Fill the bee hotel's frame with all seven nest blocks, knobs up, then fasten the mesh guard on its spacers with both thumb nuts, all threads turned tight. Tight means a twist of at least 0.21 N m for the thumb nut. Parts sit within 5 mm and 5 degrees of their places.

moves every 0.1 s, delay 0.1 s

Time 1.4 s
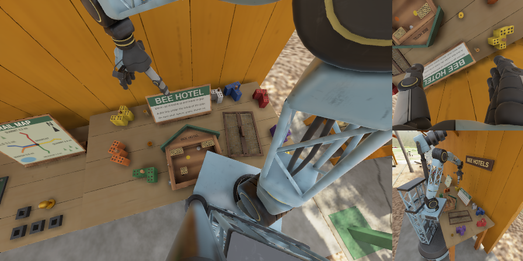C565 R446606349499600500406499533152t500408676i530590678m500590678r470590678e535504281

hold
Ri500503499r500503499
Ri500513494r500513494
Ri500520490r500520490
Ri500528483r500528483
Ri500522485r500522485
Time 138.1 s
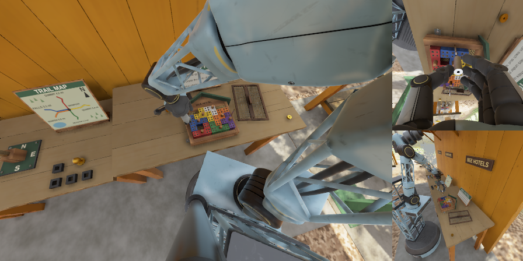C565 R487640336521596518465490593016t500481676i530519678m500520678r470518678e537499263

R498503500
R499502500
R501501499
R501503500
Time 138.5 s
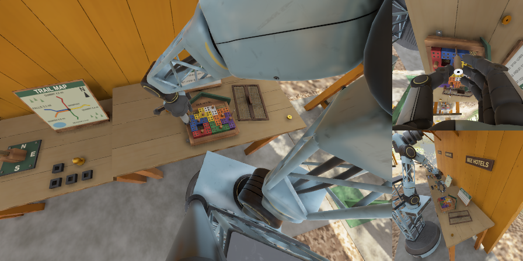C565 R487641336522596515465493593016t500481676i530519678m500520678r470518678e536500265

R500504500
R500504500
R500502500t500503499
hold
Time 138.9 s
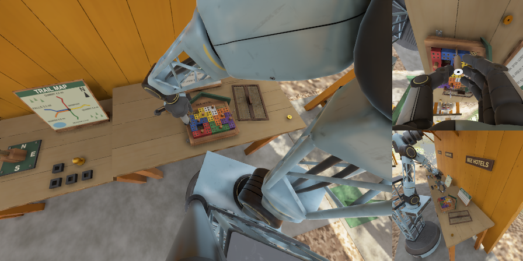C565 R487643336522596515465493593016t500481676i530519678m500520678r470518678e535500265

hold
R500513500
R500527500
R500536500
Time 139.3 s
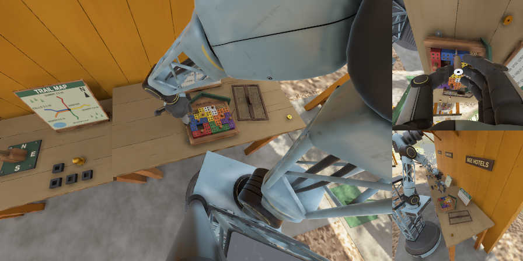C565 R487647336522596515465493593016t500481676i530519678m500520678r470518678e531502268

R501534500500501501500
R501526500
R500517500501500501500
R500508499
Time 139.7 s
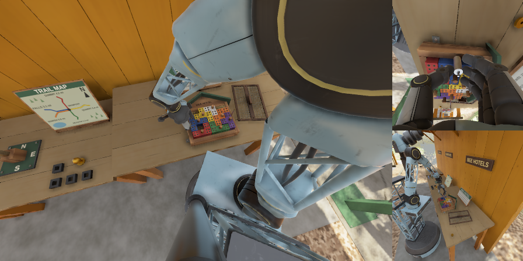C565 R487660336522596515466493594016t500481676i530519678m500520678r470518678e525504274

hold
hold
Rt500502500
Rt500501500m500499500
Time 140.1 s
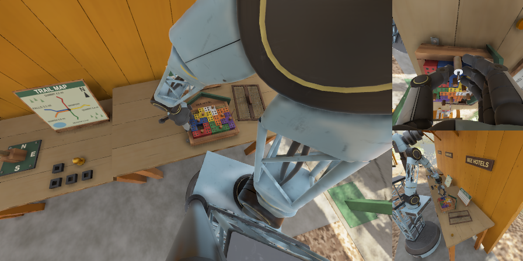C565 R487661336522596516466492594017t500481676i530519678m500520679r470518678e525505274

Rt500499500m500501500
Ri500501500r500501500
Rt500499500i500502500m500501500r500502500
Rt500498500m500501500
Rt500496500i500504500m500503500r500504500
Rt500493500i500506500m500506500r500506500
Rm500504500
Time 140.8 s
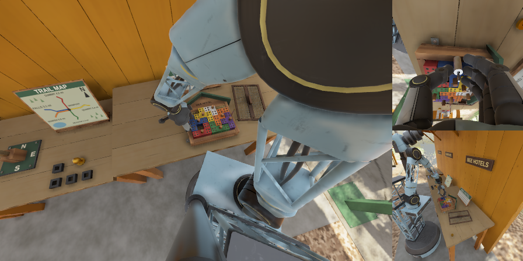C565 R487661336522596516466492594024t500476676i530523678m500524679r470522678e525505274

hold
hold
hold
R500498500t500499500
R498489499
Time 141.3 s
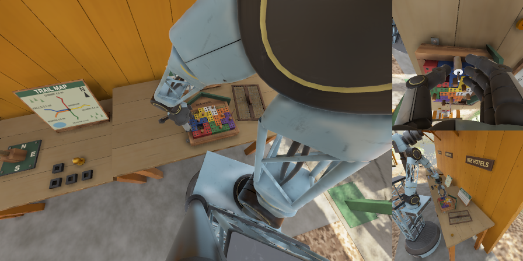C565 R487661336522596516466492594030t500472676i530526678m500526679r470525678e525504274

R496478497
R495470496
R495469496
R496479498
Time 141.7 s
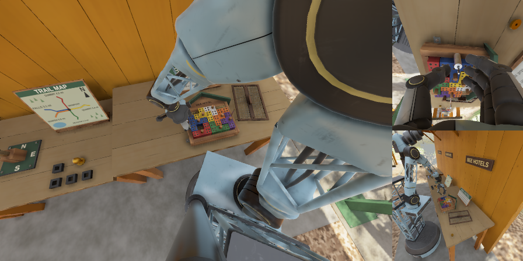C565 R485653335521596516466492594031t500472676i530526678m500526679r470526678e529502270

hold
R500500500
hold
hold
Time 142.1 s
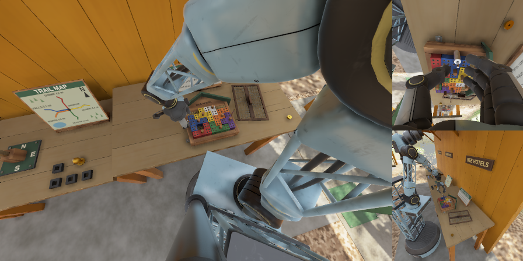C565 R484647334521596516466492594031t500472676i530526678m500526679r470526678e532501267

hold
R500500499
R499500496 B503500500
R498500493 B507500500
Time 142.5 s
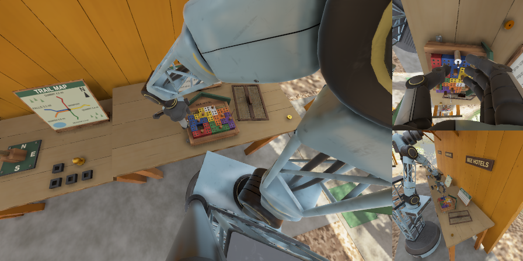C565 R484647334522596516466492594031t500472676i530526678m500526679r470526678e532501267

R497500491 B511500500
R496500489 B513500500
R496500488 B513500500
R496500490 B512500500
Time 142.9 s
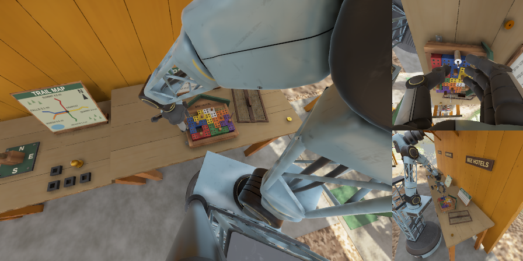C565 R483647329522596516466492594031t500472676i530526678m500526679r470526678e532501265

R497500491 B510500500
R498500494 B507500500
R499500497
hold
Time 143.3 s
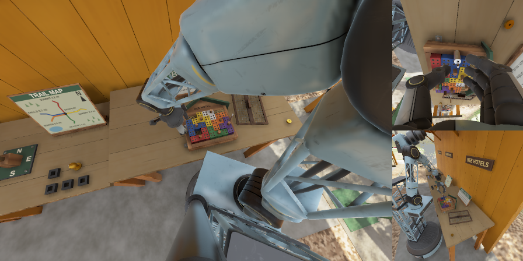C565 R482648326521596516466492594031t500472676i530526678m500526679r470526678e533501264

hold
hold
R510500511499500503500t500501500i500499500m500499499
R521500522497500507500
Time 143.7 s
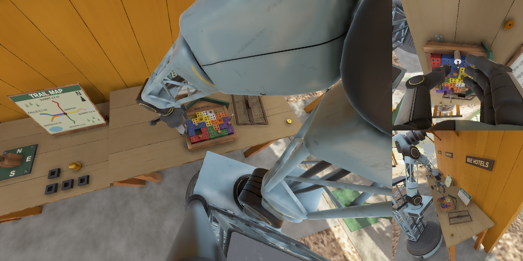C565 R483648328520597515466492594031t500472676i530526678m500526678r470526678e534500265

R532501532496500510500
R536503537496500512500
R536504539496501512500
R535504538496501512500
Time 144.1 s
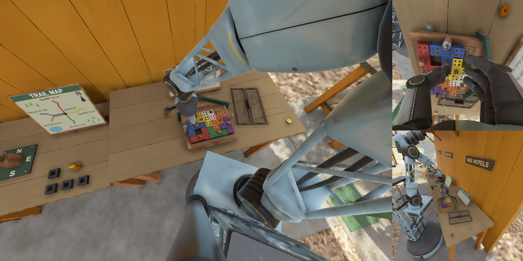C565 R495649341506599510467493594029t500473676i530525678m500525678r470526678e540500267

R532504535496500511500
R532504534497500511500e506504520
R532505534497500511500
R531505534497500510500
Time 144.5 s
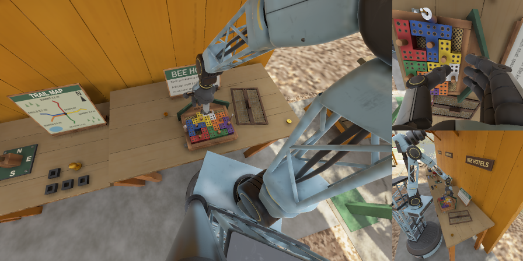C565 R508650356490599504469493595029t500473676i530525678m500525678r470526678e544501274

R532504535497500510500
R533505535496500511500
R534506536496500512500
R535506539496500512500
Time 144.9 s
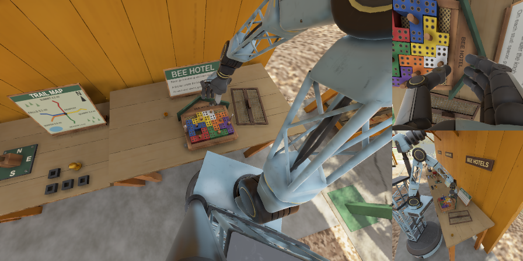C565 R523653373473596498470494595029t500473676i530525678m500525678r470526678e550506292

R536506540496500512500
R538506541496501513500
R538506541496501513500
R538506541497501513500e528529545
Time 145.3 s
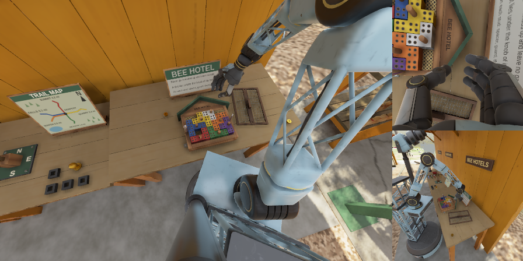C565 R539655391455589492471494596029t500473676i530525678m500525678r470526678e561515311

R536507541497500513500e529533544
R534508543496500514500e533539545
R531509544496501514500e535544544
R524509543496501514500e533545541
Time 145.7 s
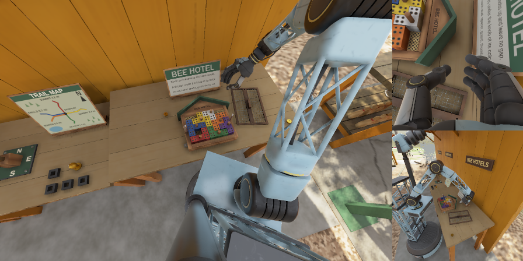C565 R551657407441580488472494596029t500473676i530525678m500525678r470526678e570526325

R517509540496501514500e530546538
R510510538496501513500
R504510535497501512500
R497509533497501511500
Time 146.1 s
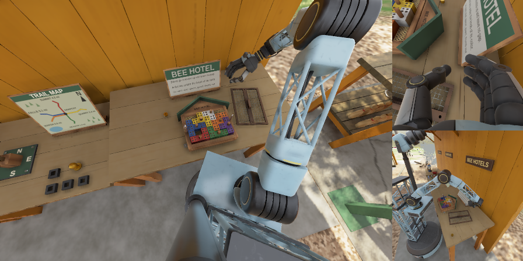C565 R558661424427566483474495596029t500473676i530525678m500525678r470526678e583546342

R493510532497501511500
R489511531497501511500
R486511530497501511500
R483509529498501511500
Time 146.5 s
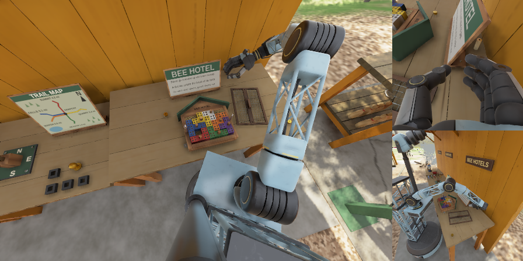C565 R555665437417553481475496597029t500473676i530525678m500525678r470526678e589566353

R483510529498501511500
R483511528497501510500
R483514526497501510500
R482518518498501508500
